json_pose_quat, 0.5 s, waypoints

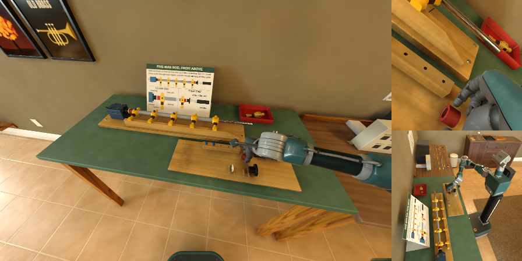R 479 -230 34, -1 -1 -100, 98 -17 -1, 21, tips 15 22 125, 15 72 126, 6 43 74, -10 40 66, -22 39 60. Base. Head 0 44. Camera 135 -5 528, 72 0 -70, 0 -100 0
{"arm": {"position": [0.479, -0.230, 0.034], "rotation": [0.001, -0.766, -0.643, 0.006], "gripper": 0.021, "thumb": [0.015, 0.022, 0.125], "index": [0.015, 0.072, 0.126], "middle": [0.006, 0.043, 0.074], "ring": [-0.010, 0.040, 0.066], "little": [-0.022, 0.039, 0.060]}, "base": [0.000, 0.000, 0.000], "head": [-0.001, 0.768]}

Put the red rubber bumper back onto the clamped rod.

{"arm": {"position": [0.479, -0.230, 0.030], "rotation": [0.000, -0.766, -0.643, 0.005], "gripper": 0.008, "thumb": [0.015, 0.030, 0.125], "index": [0.015, 0.063, 0.126], "little": [-0.021, 0.039, 0.060]}}
